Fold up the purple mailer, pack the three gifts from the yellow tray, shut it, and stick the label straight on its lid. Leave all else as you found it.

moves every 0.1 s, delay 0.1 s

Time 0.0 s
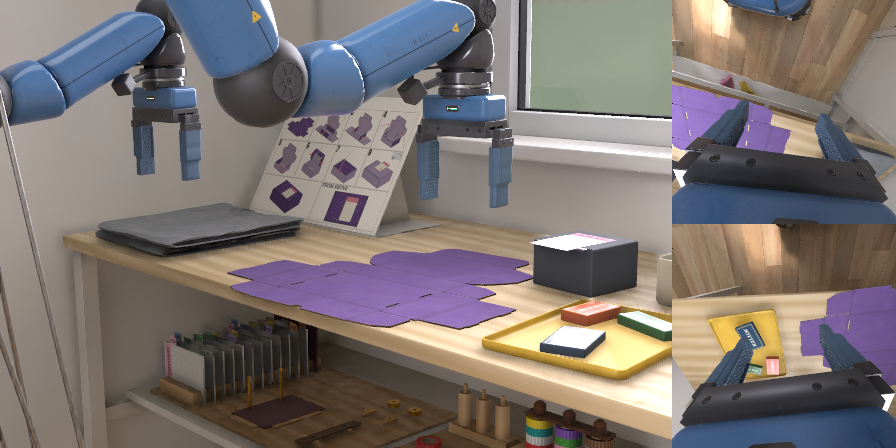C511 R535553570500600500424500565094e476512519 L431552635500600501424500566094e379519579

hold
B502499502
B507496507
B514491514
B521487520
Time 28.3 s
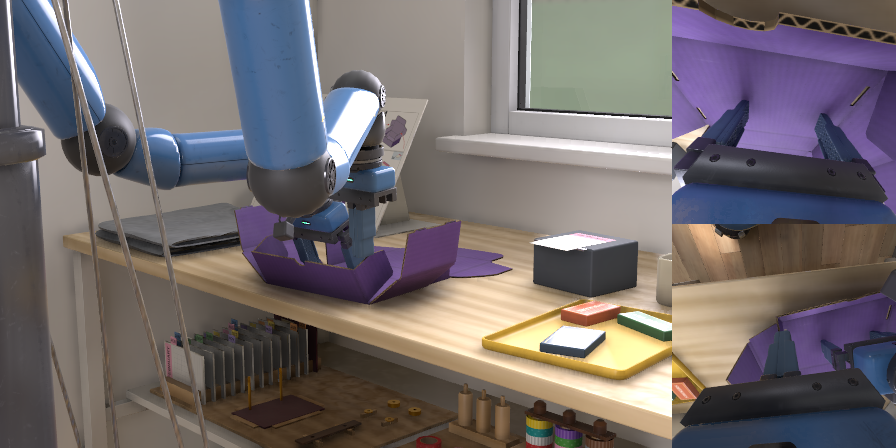C511 R505581622502600507428497569000e484539543 L495597658527592528428500569093e416534593

R503509502
R500494498500500500500
R503481501501500498500
R520483521505500495500
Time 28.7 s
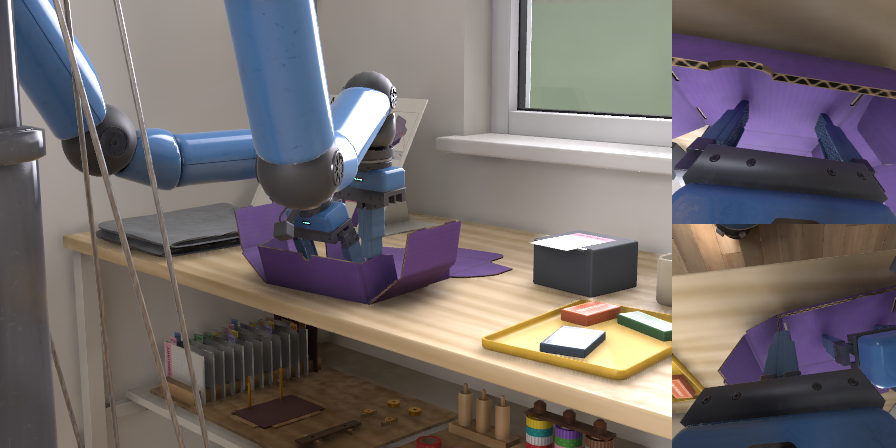C511 R508580624502600506428497569000e485538546 L495597658527592528428500569093e416534593

R538494540508500493500
R546499547508500492500
R547500549509500491500
R547500549509500491500
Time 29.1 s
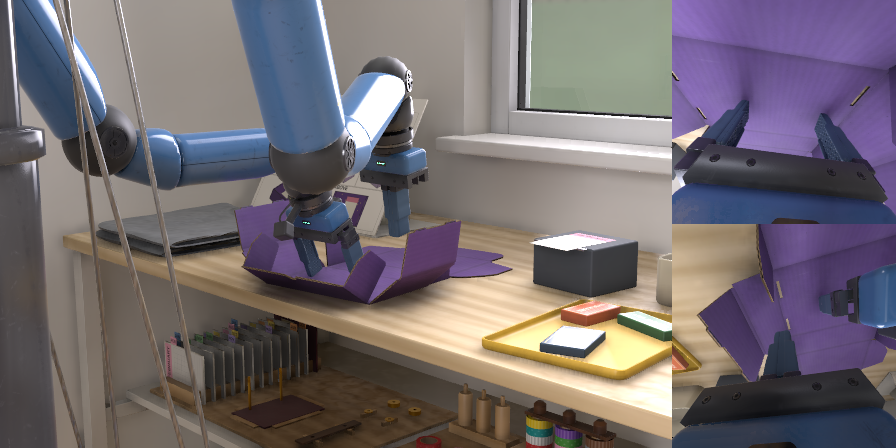C511 R521575637511598516428497569000e489534555 L495597658527592528428500569093e416534593

R545502547509500491500
R540513541508501492500
R532527533507500494500
R518536519
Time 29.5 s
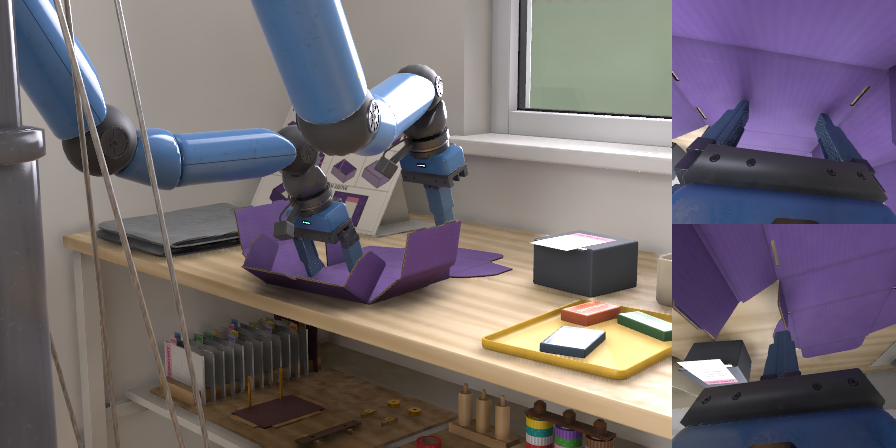C511 R540577657524593527428498569000e497524567 L495597658527592528428500569093e416534593

R506537507502500499500
R501525502
R500511501
hold
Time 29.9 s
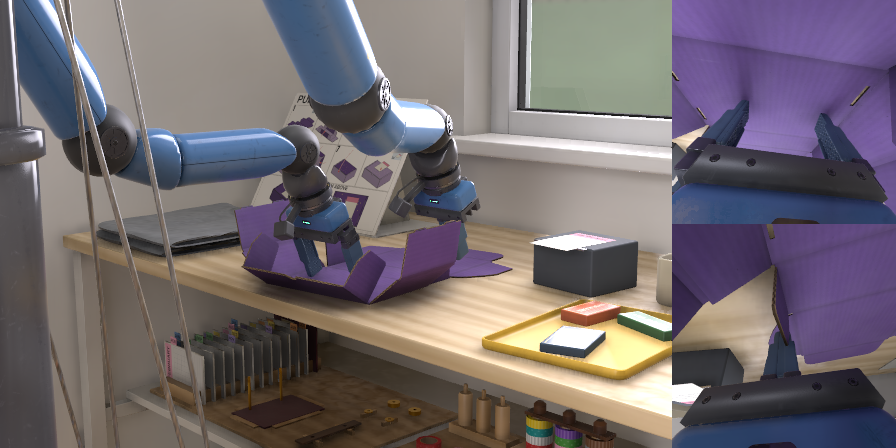C511 R545590662526591531428497569000e500519572 L495597658527592528428500569093e416534593

hold
R496503503499497500500
R492500505499495500500
R488493498498497501500
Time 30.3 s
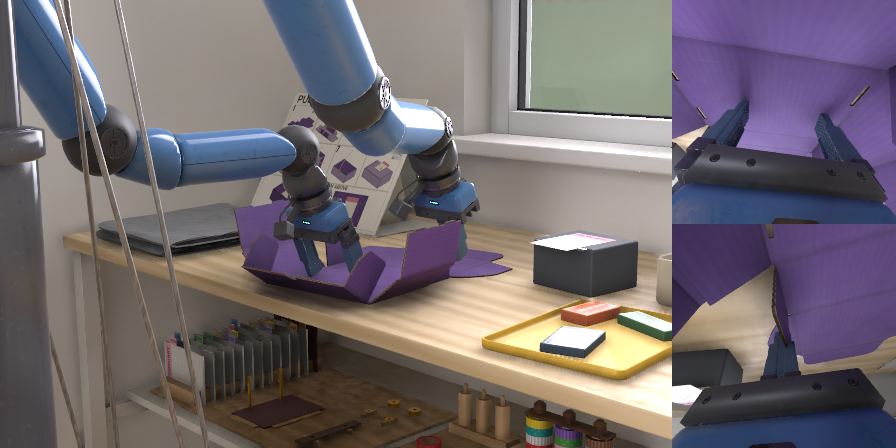C511 R544590662526591532427497568000e500518572 L495597658527592528428500569093e416534593

R485487489498499501500
R484487485498499501500
R483489482498500502500
R481494480497500503500
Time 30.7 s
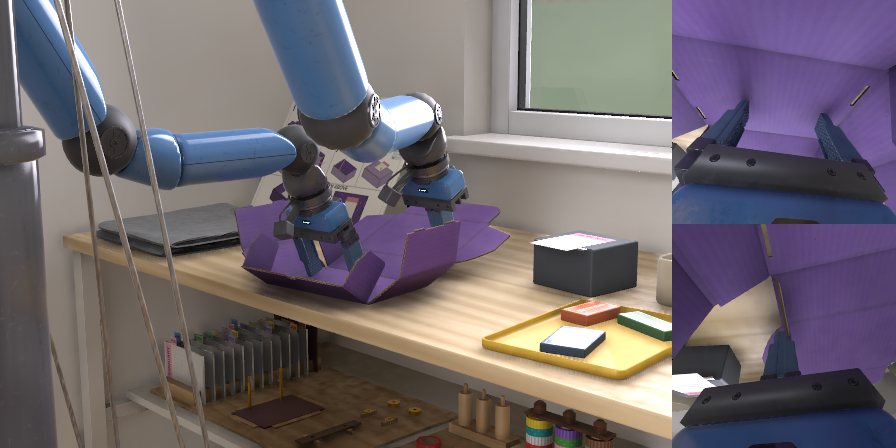C511 R540585660525592532425498566000e496524567 L495597658527592528428500569093e416534593

R480499479
R481505480496500502500
R483510481496500503500
R486513484
